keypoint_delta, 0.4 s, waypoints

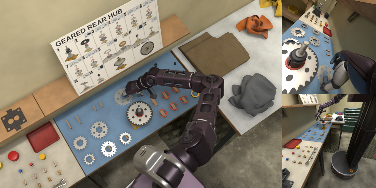R -48 1346 573, -1 100 -1, -100 -1 -8, 25, tips 13 13 92, 13 65 92, 5 37 62, -8 34 55, -18 33 49. Base. Camera 2256, -1 92 40, 100 1 0

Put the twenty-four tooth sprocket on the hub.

R478583551507500506499501498t500500498i500500500m500500500r500500500l500500501 B500500500
